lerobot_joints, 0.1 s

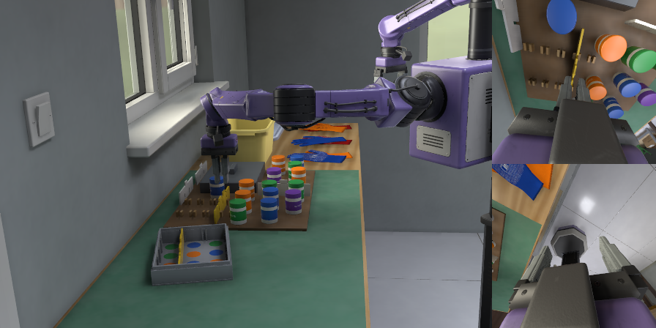R joints 156 0 15 94 14 -74 38, 513 -151 241, 0 0 -100, 0 -100 0, 94. L joints 136 82 36 88 -53 -99 -8, 459 545 99, 0 0 -100, -65 -76 0, 13. Torso joints 709. Base. Camera -966 1327 604, 82 -50 -28, -53 -85 -5
{"right_j1.pos": 155.8, "right_j2.pos": 0.1, "right_j3.pos": 15.1, "right_j4.pos": 94.0, "right_j5.pos": 13.6, "right_j6.pos": -73.9, "right_j7.pos": 37.7, "right_grip.pos": 100, "left_j1.pos": 136.3, "left_j2.pos": 82.3, "left_j3.pos": 36.1, "left_j4.pos": 87.9, "left_j5.pos": -53.4, "left_j6.pos": -99.3, "left_j7.pos": -7.6, "left_grip.pos": 14, "t1.pos": 708.7, "forward.pos": 0.0, "left.pos": 0.0, "turn_left.pos": 0.0}

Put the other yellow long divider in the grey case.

{"right_j1.pos": 155.8, "right_j2.pos": 0.1, "right_j3.pos": 15.1, "right_j4.pos": 94.0, "right_j5.pos": 13.6, "right_j6.pos": -73.9, "right_j7.pos": 37.7, "right_grip.pos": 100, "left_j1.pos": 135.1, "left_j2.pos": 82.0, "left_j3.pos": 35.6, "left_j4.pos": 87.7, "left_j5.pos": -54.2, "left_j6.pos": -97.0, "left_j7.pos": -8.7, "left_grip.pos": 14, "t1.pos": 708.7, "forward.pos": 0.0, "left.pos": 0.0, "turn_left.pos": 0.0}
